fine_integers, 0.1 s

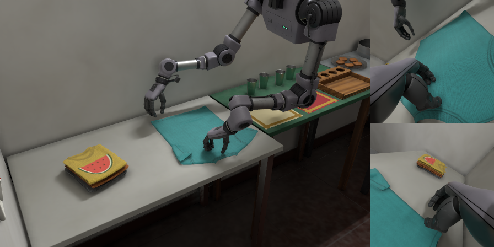R 611 -109 892, -7 16 -99, 93 37 0, 28, tips 15 26 124, 22 68 126, 5 68 125, -13 69 122, -33 70 109. L 418 159 816, 4 0 -100, -59 81 -2, 40, tips 15 -19 124, 23 -75 125, 5 -75 125, -13 -75 121, -34 -75 110. Base. Camera 926 1294 1703, -26 -81 -52, -95 32 -2
61132,-10886,89208,-16782,-24811,-1383,2754,1476,2576,12432,2238,6833,12552,500,6828,12515,-1271,6873,12163,-3282,6970,10937,41785,15919,81591,-9628,29507,-120,4039,1501,-1933,12443,2298,-7463,12542,500,-7481,12507,-1326,-7474,12136,-3387,-7475,10958,0,0,0

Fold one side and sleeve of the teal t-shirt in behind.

61113,-10878,89202,-16776,-24814,-1381,2770,1482,2545,12438,2189,6856,12554,500,6846,12522,-1316,6872,12168,-3301,6961,10940,41705,16497,81491,-9628,29505,-114,4032,1494,-1942,12444,2324,-7498,12477,500,-7478,12511,-1287,-7482,12132,-3375,-7516,10924,-18,6,-4
